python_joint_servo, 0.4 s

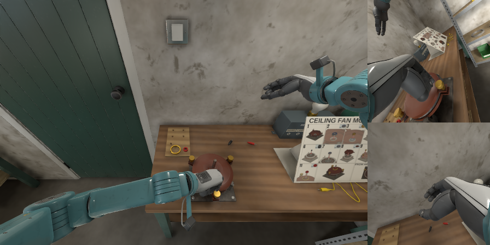R joints 43 57 -18 119 49 -70 91, 553 -284 380, 44 63 -64, 82 -58 0, 34, tips 15 22 124, 24 72 126, 7 71 125. L joints 41 19 -75 114 20 -49 30, 340 -113 123, 9 -33 -94, -49 81 -33, 0, tips 21 -44 80, 17 -48 125, 6 -44 74. Torso joints 349. Base. Head 0 43. Camera 137 0 631, 73 0 -68, 0 -100 0
right.servo_j([0.745, 1.003, -0.309, 2.085, 0.857, -1.216, 1.587])
right.gripper.move(0.034)
right.move_thumb(0.015, 0.022, 0.124)
right.move_index(0.024, 0.072, 0.126)
right.move_middle(0.007, 0.071, 0.125)
left.servo_j([0.714, 0.338, -1.316, 1.996, 0.350, -0.857, 0.521])
left.gripper.move(0.000)
left.move_thumb(0.021, -0.044, 0.080)
left.move_index(0.017, -0.048, 0.125)
left.move_middle(0.006, -0.044, 0.074)
torso.move(0.349)
base.move(0.000, 0.000, 0.000)
head.move(-0.002, 0.750)

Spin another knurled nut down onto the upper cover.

right.move_thumb(0.015, 0.022, 0.125)
left.servo_j([0.717, 0.357, -1.321, 1.916, 0.384, -0.765, 0.481])
left.move_thumb(0.022, -0.044, 0.080)
left.move_index(0.017, -0.049, 0.125)
left.move_middle(0.006, -0.043, 0.074)
head.move(-0.003, 0.748)
